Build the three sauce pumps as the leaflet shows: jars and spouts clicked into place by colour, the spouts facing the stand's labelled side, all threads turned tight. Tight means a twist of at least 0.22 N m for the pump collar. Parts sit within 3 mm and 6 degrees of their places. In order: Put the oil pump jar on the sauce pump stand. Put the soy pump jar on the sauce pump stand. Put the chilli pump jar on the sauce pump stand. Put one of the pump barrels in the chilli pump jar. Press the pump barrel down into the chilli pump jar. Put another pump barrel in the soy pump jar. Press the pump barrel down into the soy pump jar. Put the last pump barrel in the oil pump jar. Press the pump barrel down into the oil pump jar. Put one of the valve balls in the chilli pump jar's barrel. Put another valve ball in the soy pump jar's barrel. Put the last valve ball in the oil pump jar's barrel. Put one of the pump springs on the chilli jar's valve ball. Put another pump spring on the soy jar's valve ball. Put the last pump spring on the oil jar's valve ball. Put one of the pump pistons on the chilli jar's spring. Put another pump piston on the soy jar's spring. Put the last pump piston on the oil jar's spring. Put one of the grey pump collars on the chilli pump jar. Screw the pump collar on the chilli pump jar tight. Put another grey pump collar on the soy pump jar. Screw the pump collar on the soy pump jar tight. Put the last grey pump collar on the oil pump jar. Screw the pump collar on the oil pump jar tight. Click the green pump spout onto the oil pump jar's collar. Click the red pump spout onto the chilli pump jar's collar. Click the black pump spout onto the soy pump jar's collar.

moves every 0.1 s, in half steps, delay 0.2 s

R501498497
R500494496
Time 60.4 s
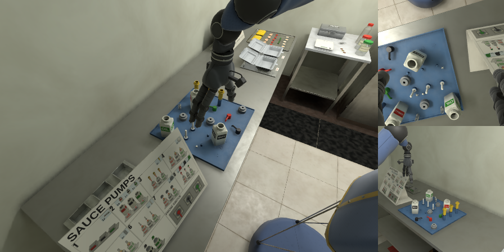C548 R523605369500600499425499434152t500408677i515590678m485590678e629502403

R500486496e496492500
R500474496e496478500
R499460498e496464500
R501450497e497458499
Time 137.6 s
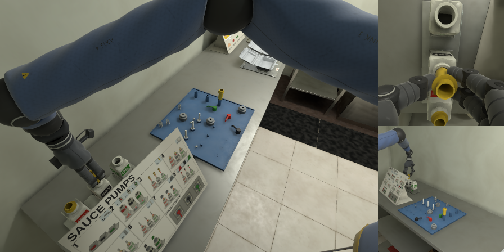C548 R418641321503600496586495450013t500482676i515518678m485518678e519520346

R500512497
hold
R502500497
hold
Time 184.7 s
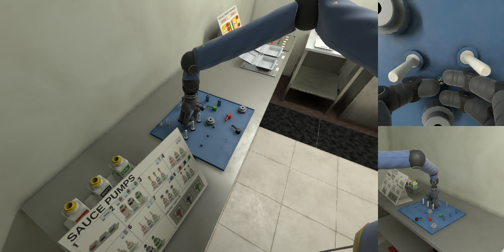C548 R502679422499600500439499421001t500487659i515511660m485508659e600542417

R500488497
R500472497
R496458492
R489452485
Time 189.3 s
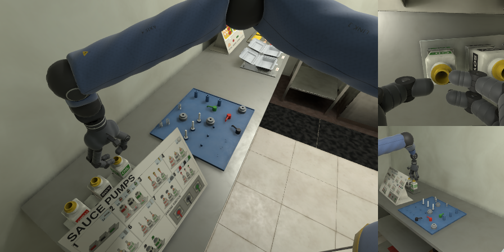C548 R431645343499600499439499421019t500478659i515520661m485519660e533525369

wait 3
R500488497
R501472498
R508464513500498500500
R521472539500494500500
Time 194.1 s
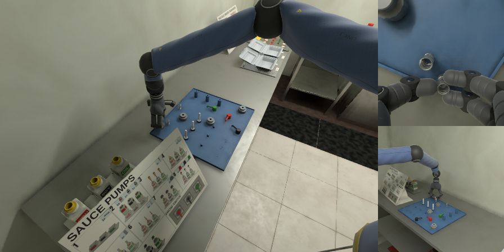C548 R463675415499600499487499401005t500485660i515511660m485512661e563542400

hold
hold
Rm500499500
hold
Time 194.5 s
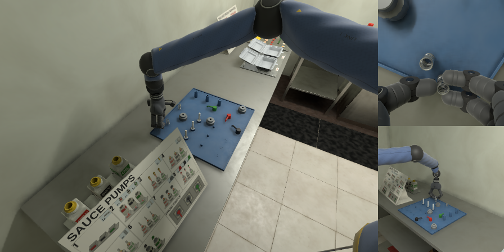C548 R463675415499600499487499401005t500484659i515511660m485512660e563542400

hold
R502480497
R501462496
R493440483e490472490
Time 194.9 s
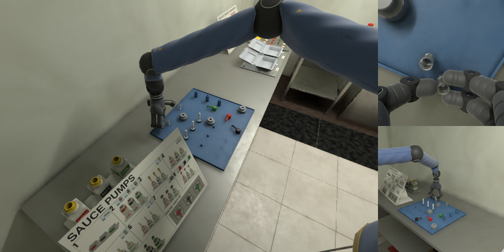C548 R463675415499600499487499401005t500484658i515512660m485512661e564542400

R483430461e480468483
R468426431500502497500e466464471
R457428408499504494500
R449434395497504493500
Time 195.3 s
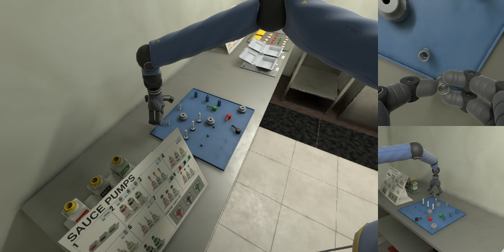C548 R461663410499600499486499401005t500484658i515512660m485512661e562533398

R447438391497504493500
R449444393499506492500
R448446390500506493500e425482430
R446450386499506492500e423474418
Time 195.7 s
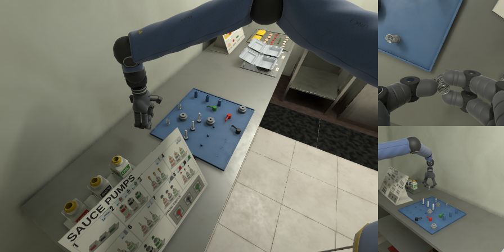C548 R451650389503600498483498401005t500484658i515512660m485512661e551528388

R444454385499506492500e421468407
R443460384499506492500e420478402
R444466382499506492500e422484396
R444472382497506493500e420486387
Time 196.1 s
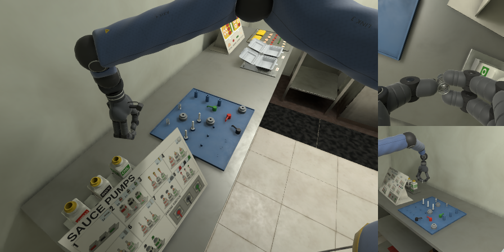C548 R439640366509600497479499402005t500484658i515512660m485512661e536521371

R444478382499504494500t500501500i500499499m500498498
R444484382499504494500e426506379
R443490379500506493500e427514365
R442496378500506493500e429530359
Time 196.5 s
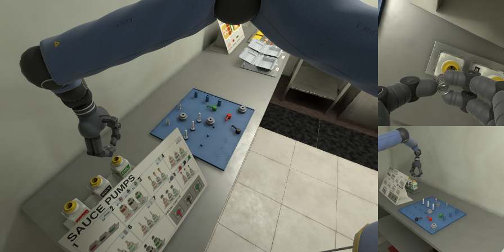C548 R427635341513599495475499403005t500484659i515512660m485512660e521518348

R443500379499504494500e432546357
R446504386500504497500e442540354
R452508395500504497500e454534354
R461508413501502498500e464540374
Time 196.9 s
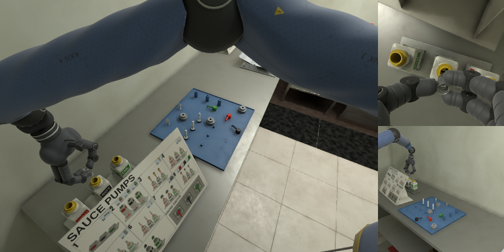C548 R415635317518598494471499404005t500484659i515511660m485512660e508523320

R471510433501502498500e473548403
R483518461e483546441
R496520485e490538476
R503514500e495528494
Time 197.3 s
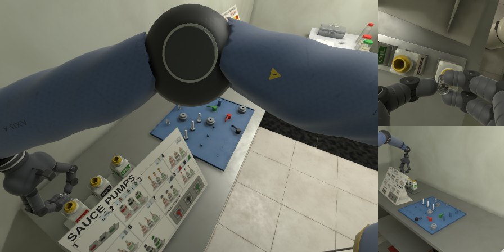C548 R407637300520598494470500405005t500484659i515511660m485512660e503529300

Re498512496
hold
hold
R504500498
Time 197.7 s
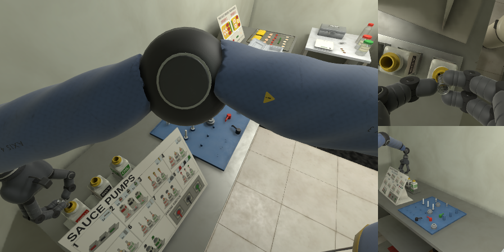C548 R406640300520598494470500405005t500484659i515511660m485512660e503531300

R506504499
R506508499503500500500e496510488
R506506499e497508490
R506504499e497510490
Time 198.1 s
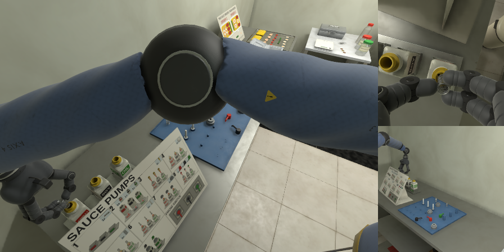C548 R406641299520598494470500405005t500484659i515511660m485512660e503531300

R504504501
R502500501i500499500m500499500e493532485
R500500500e492540484
R503506500501500506500e498524516
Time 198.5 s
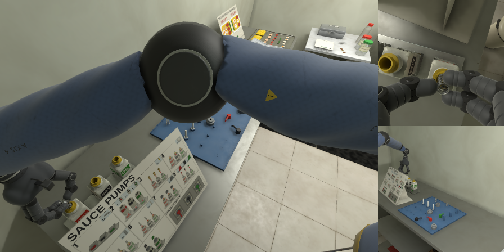C548 R406642300520598495470502405005t500484659i515511660m485512660e503531299

R507504500502500511500e508498557
R512502501504500518500
R513500499505500523500
R510502497504500525500
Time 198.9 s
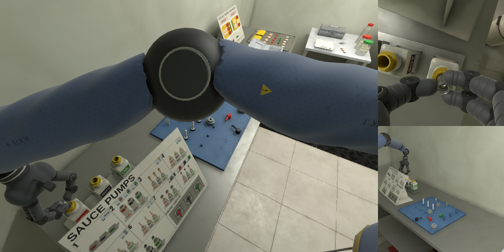C548 R406643300515599496470501405005t500484659i515512660m485512660e505530311

R508502496504500522500
R505502493500500514500
hold
R500498497499500502500
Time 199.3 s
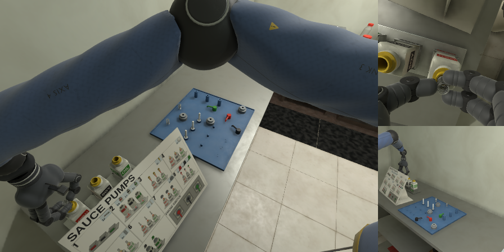C548 R407644300500600500469500405005t500484659i515512660m485512660e511524328

hold
hold
Rt500501500m500499500
Rt500499500i500501500m500501500
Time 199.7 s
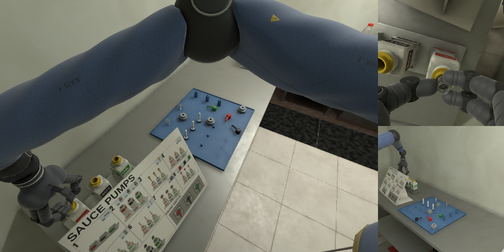C548 R407644300498600499469499405005t500484659i515512660m485512660e511524329

Rt500498500i500502500m500502500
Rt500496500i500504500m500504500
Rt500495500i500505500m500505500
Rt500493500i500510500m500509500
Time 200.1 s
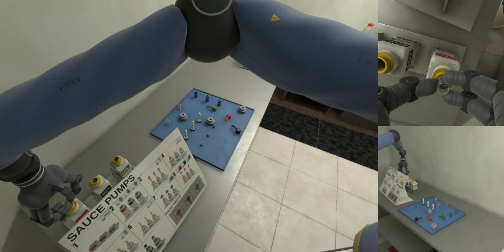C548 R407644300498600499469499405008t500482659i515513660m485514660e511524329

hold
hold
hold
hold
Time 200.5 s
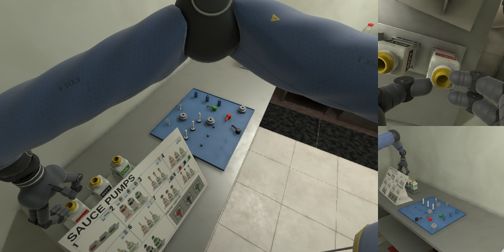C548 R407644300498600499469499405024t500476659i515522660m485522660e511524329

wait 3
R504496498
R503480500
R505464503
R517458524
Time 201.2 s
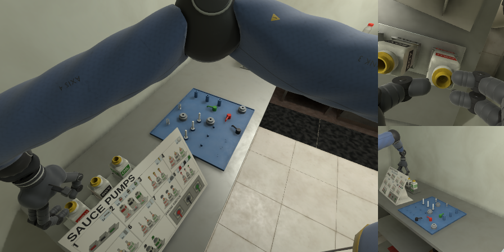C548 R407643300498600499469499405026t500475659i515523660m485523660e511524330

R533464553e523472543
R548476588e536474570
R559490608e545482586
R564502617e549490591
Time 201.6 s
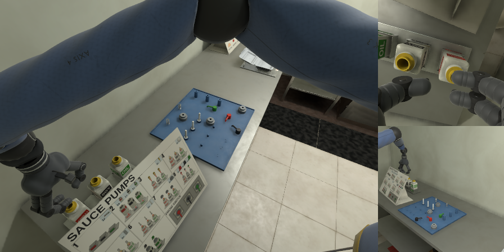C548 R413637310498600500469499405026t500475659i515523660m485523660e517517339

R566508615
R565512612
R565512612
R563512611e552504571
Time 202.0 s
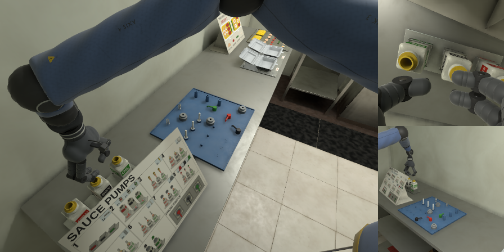C548 R426638335497600499469498405026t500475659i515523660m485523660e530514360

R562514613e553500564
R562512613501500498500
R564512614e556522569
R564514614e560538574
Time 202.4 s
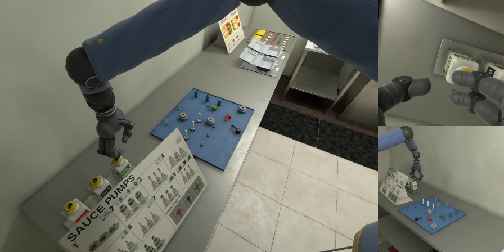C548 R439642359498600499469498405026t500475659i515523660m485523660e543513375

R564516614e560534567
R564514614e558522556
R563514611e560534557
R563516608e558544556
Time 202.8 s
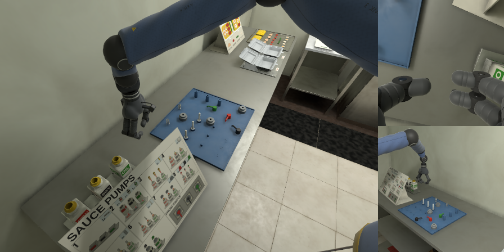C548 R453645383498600499469498405026t500475659i515523660m485523660e557518390

R563524611e552538547
R560532606e543530536
R555542598e541550536
R544550576e530562531
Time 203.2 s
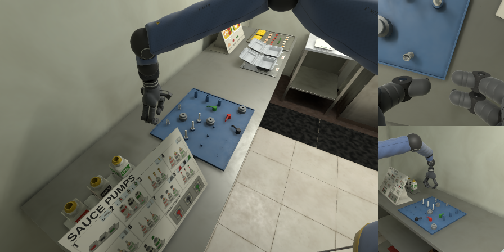C548 R465651407498600499469499405026t500475659i515523660m485523660e569524401

R532554555
R516546526
R507532510
R503514500
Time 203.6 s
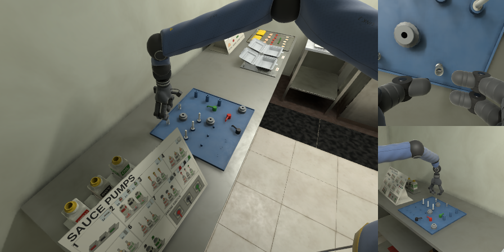C548 R472662420498600499469499405026t500475659i515523660m485523660e575534406

R501502498500500500500
hold
hold
hold
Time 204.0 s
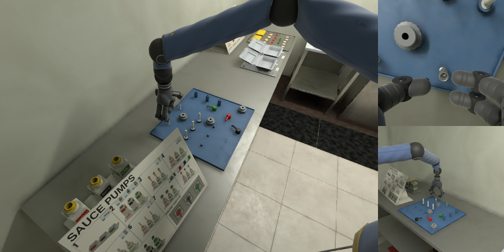C548 R473664420499600499469499405026t500475659i515523660m485523660e575535406

hold
R501496496
R499494494
hold
R500496497
hold
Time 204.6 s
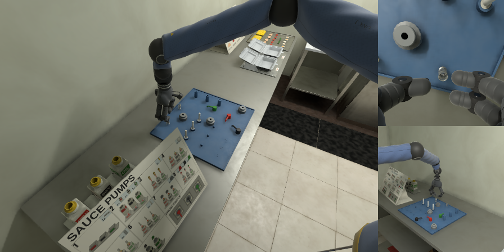C548 R472664420499600499469499405026t500475659i515523660m485523660e574535406

hold
R501510498
R502524497
R501538496
R500542497
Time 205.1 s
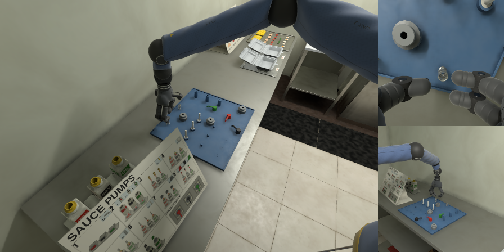C548 R473667420499600499469499405026t500475659i515523660m485523660e574537406

R501534498
R502520497
R502506497
hold
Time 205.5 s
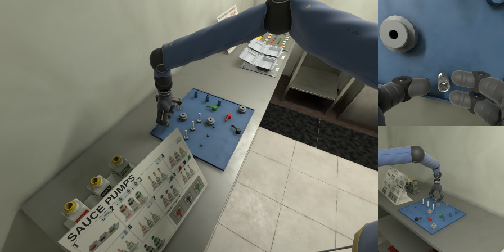C548 R472674420499600499469499405026t500475659i515523660m485523660e572542406

hold
hold
Rt500506500i500496500m500495500
Ri500495500
Rt500506499i500495500m500495500
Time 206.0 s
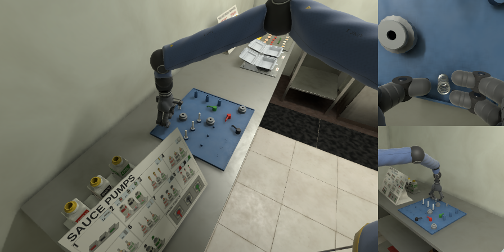C548 R473675420499600499469499405026t500475659i515523660m485523660e573542406

Ri500495500m500495500
Rt500503500i500495500m500495500
Ri500495500m500495500
Rt500503500i500495500m500494500
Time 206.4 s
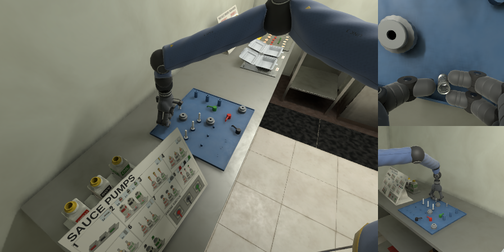C548 R472675420499600499469499405012t500482658i515517660m485517660e573542406

Rt500504500i500495500m500494500
Rt500499500i500499500m500494500
Rt500500499i500499499m500499499
hold
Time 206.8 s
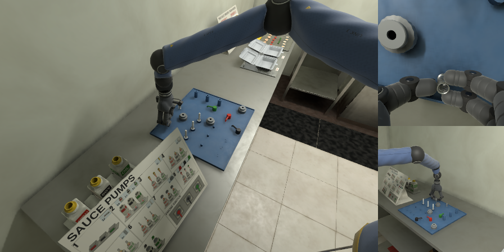C548 R472675420499600499469499405005t500484659i515512661m485511661e573542406

Rt500502499m500501499
hold
hold
R501480496
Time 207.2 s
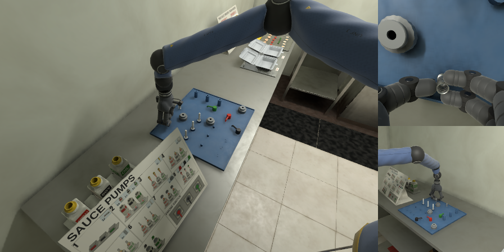C548 R472675420499600499469499405006t500483659i515512660m485511660e573542406

R500464493e493484495
R491450479e485476490
R481446457500500497500
R465440431501500496500
